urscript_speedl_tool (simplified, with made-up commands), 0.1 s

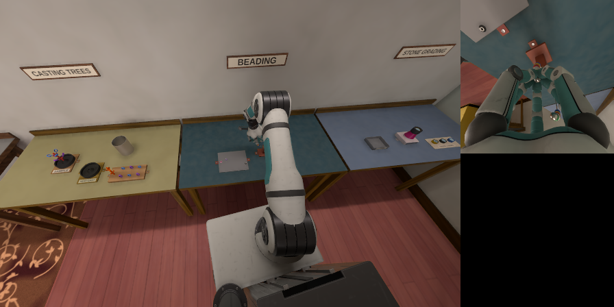R 186 857 718, 28 96 3, 92 -28 27, 10, tips 0 -11 146, 12 -4 146, 7 12 147, -8 11 147, -12 -4 145. Camera 1799, 0 81 58, 100 0 0

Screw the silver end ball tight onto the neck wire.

speedl(in_tool([0.000, 0.000, 0.000, 0.01, 0.03, 1.87]), a=5)
rq_move(255)
set_thumb([0.000, 0.000, 0.000])
set_index([0.000, 0.000, 0.000])
set_middle([0.003, -0.012, -0.013])
set_ring([0.011, -0.008, -0.008])
set_little([-0.018, 0.005, 0.009])
